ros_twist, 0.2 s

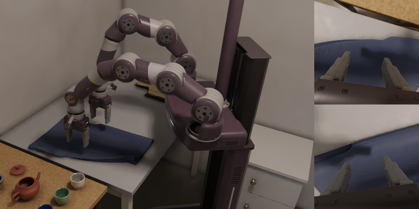R 429 -206 862, 0 1 -100, -80 61 1, 71. L 529 -40 856, 0 0 -100, 86 -50 0, 70. Base. Camera 439 1177 1767, -17 -84 -51, -99 16 6

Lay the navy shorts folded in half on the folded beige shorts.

right_twist: {linear: {x: -0.015, y: -0.001, z: -0.022}, angular: {x: -0.01, y: 0.03, z: 0.24}}
right_gripper: {position: 0.071}
left_twist: {linear: {x: 0.048, y: -0.027, z: -0.021}, angular: {x: -0.03, y: 0.01, z: -0.28}}
left_gripper: {position: 0.070}
cmd_vel: {linear: {x: 0.000, y: 0.000}, angular: {z: 0.00}}
